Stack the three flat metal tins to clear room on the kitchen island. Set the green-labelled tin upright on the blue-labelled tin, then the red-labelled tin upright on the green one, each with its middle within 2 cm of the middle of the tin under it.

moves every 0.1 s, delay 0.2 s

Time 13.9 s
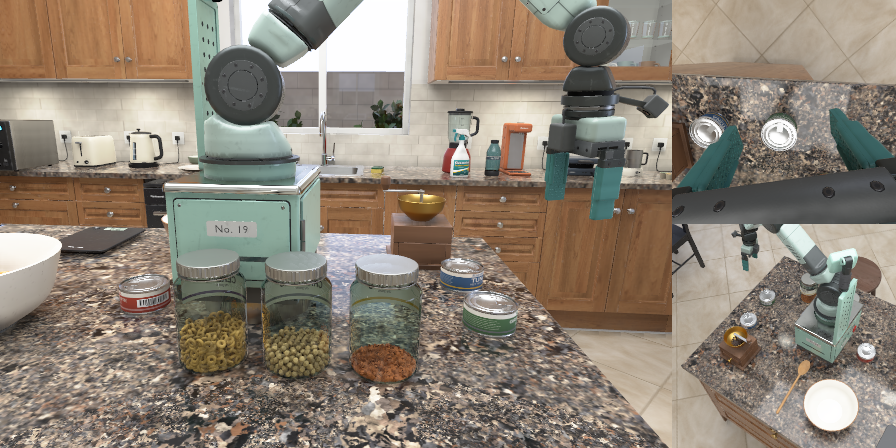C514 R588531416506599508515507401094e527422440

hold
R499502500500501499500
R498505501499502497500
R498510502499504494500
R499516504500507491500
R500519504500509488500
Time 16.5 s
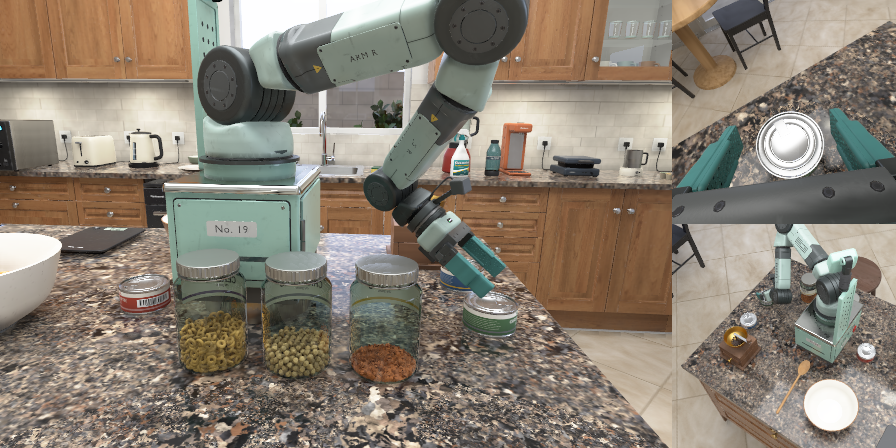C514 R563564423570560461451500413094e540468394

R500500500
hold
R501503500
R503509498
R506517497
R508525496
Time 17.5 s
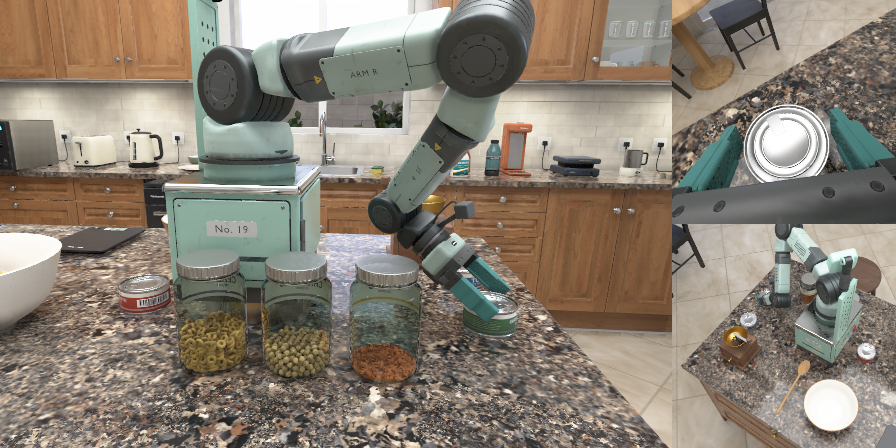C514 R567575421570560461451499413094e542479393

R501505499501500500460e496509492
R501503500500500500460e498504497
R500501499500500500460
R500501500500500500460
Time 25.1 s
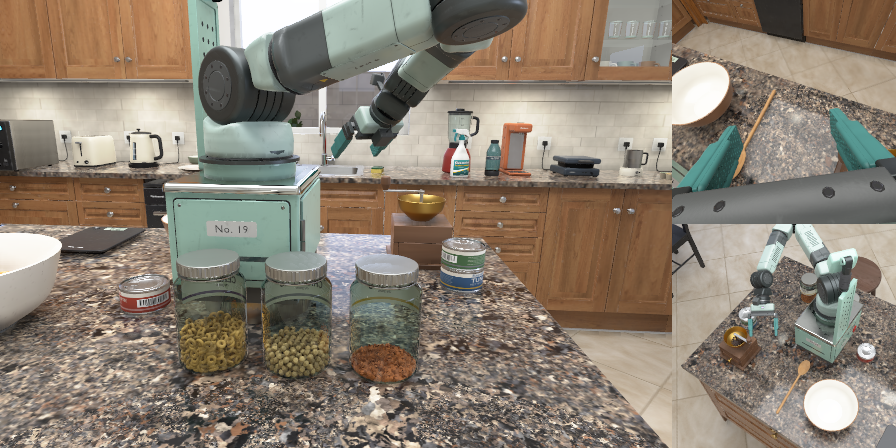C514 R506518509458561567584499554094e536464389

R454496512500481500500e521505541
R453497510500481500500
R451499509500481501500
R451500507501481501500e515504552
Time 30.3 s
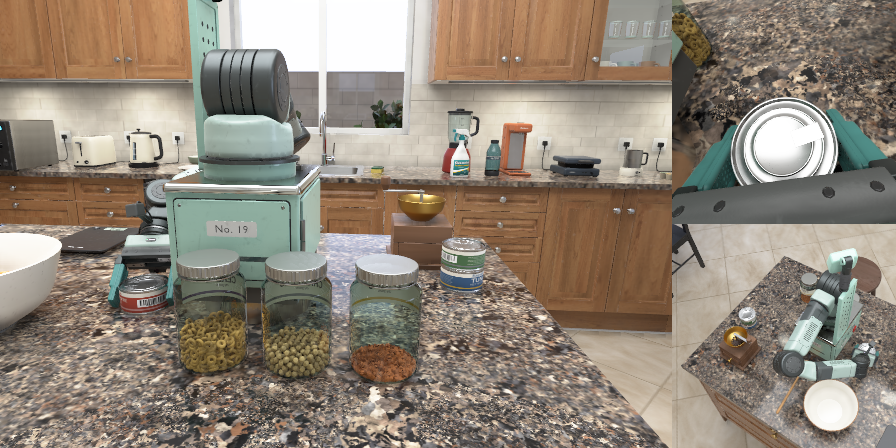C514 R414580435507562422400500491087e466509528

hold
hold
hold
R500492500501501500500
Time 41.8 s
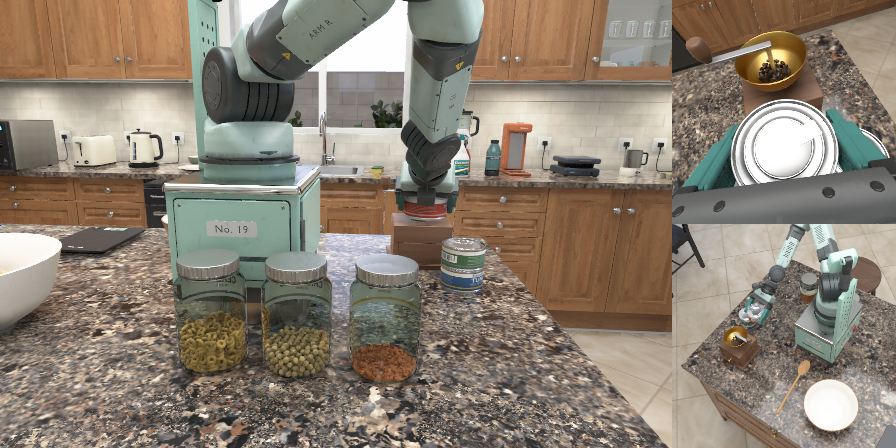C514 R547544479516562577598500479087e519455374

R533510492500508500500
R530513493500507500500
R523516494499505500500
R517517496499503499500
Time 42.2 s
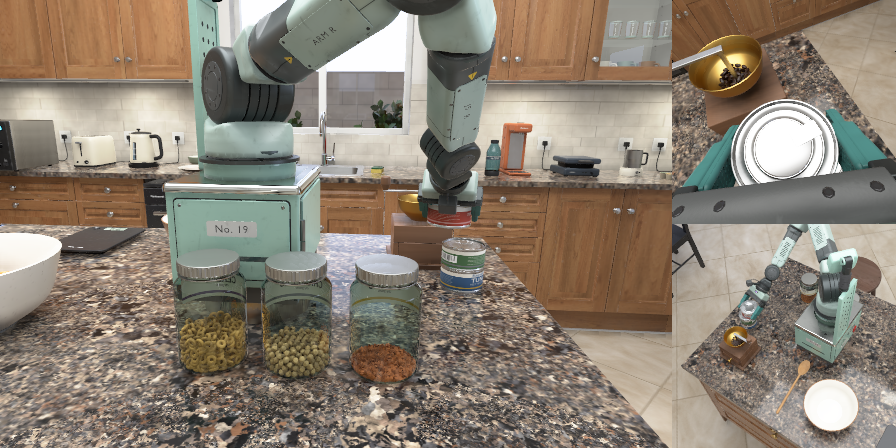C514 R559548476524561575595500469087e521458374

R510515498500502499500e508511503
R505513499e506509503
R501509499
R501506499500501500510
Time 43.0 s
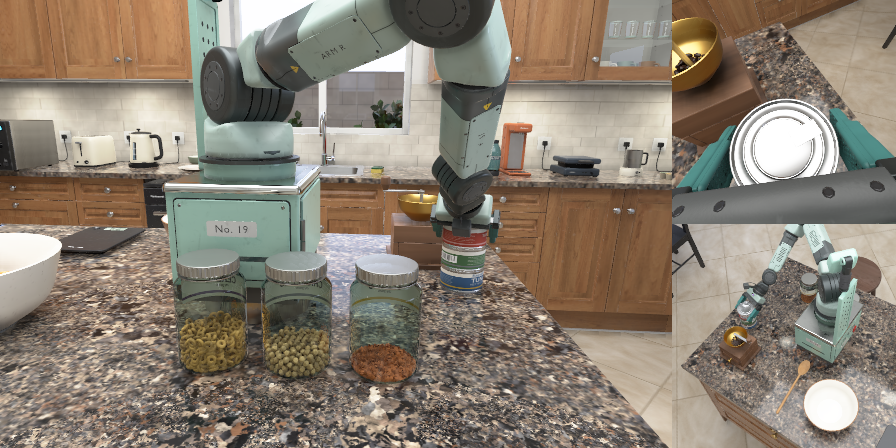C514 R565557474529561573593500464094e526465376

hold
R499495496
R497488492
R495477486
R493468481
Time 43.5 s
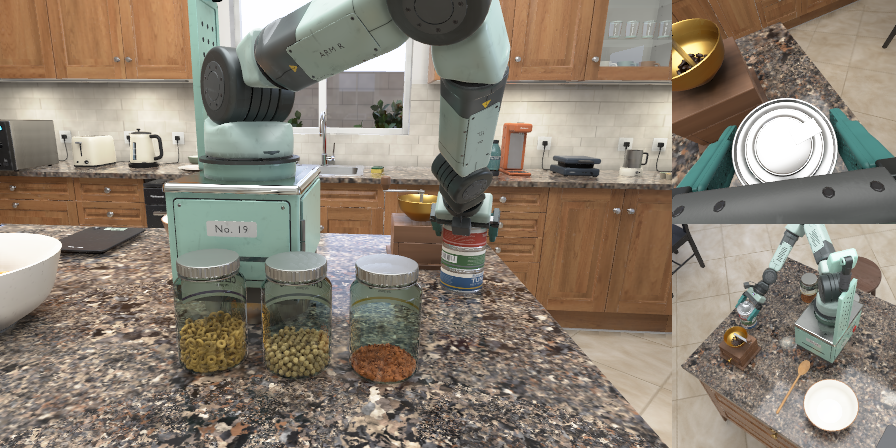C514 R565555473529562573593500464094e524463375

R492464477
R491467479
R494475484
R496484490
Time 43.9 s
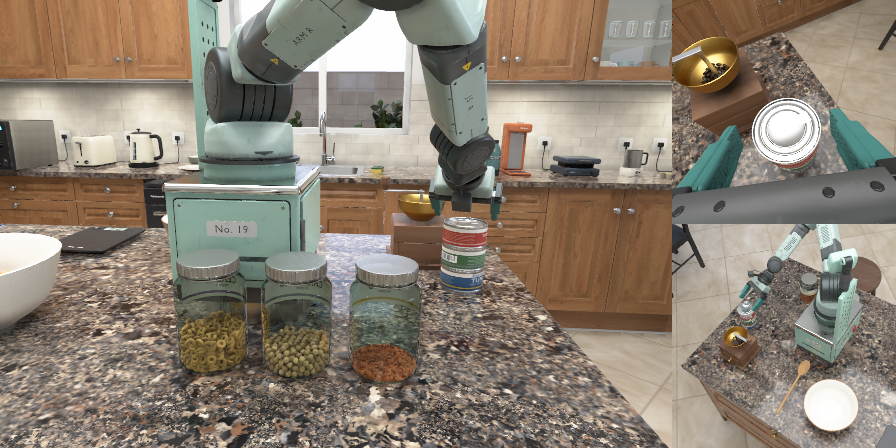C514 R561540464529562573593500464094e508457365

R499493496
hold
R500500500
hold
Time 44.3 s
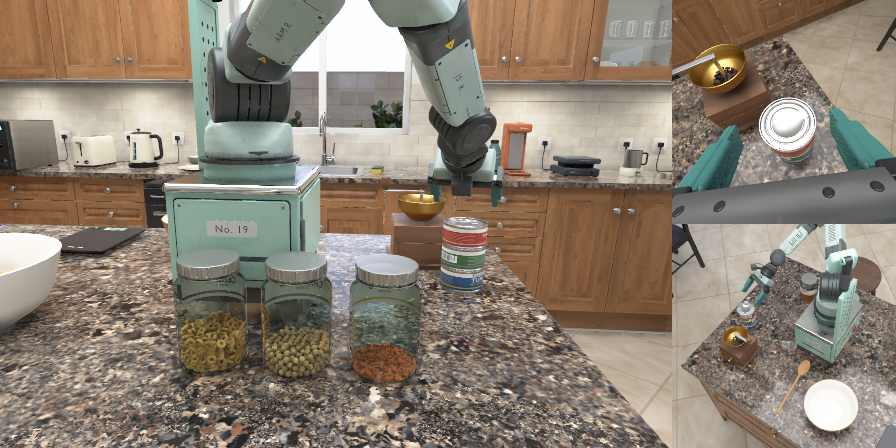C514 R560536461529562573593500464094e502456363

hold
hold
hold
hold
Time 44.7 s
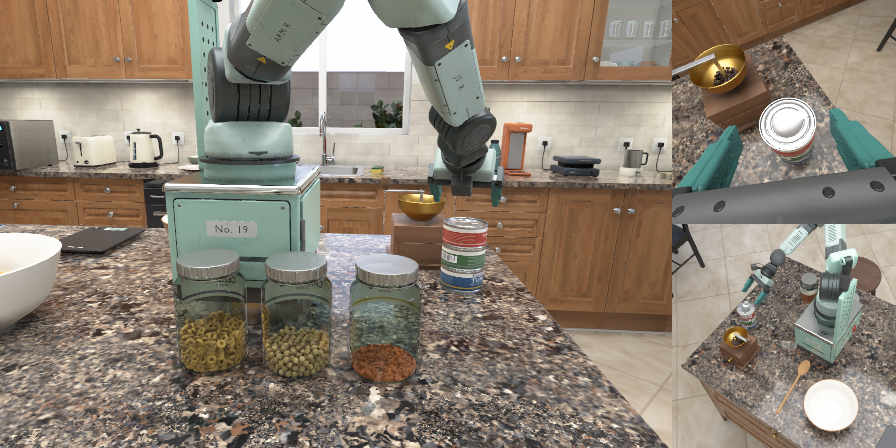C514 R560536461529561573593500464094e502456362

hold
hold
hold
hold
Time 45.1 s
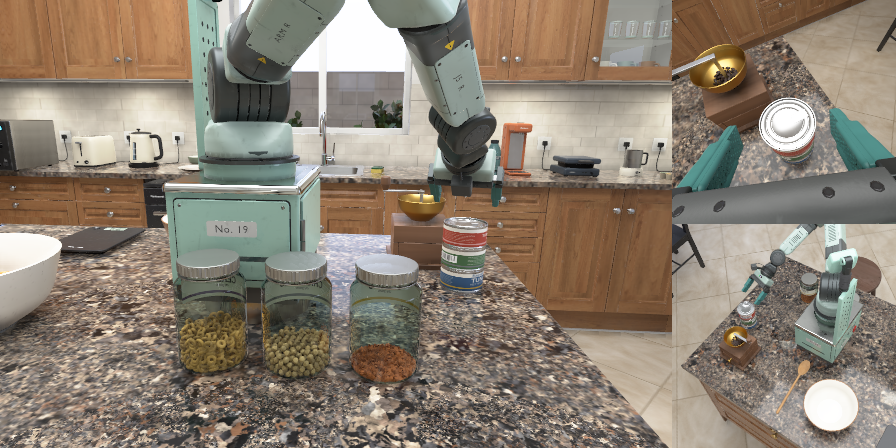C514 R560536461529561573593500464094e502456362

done
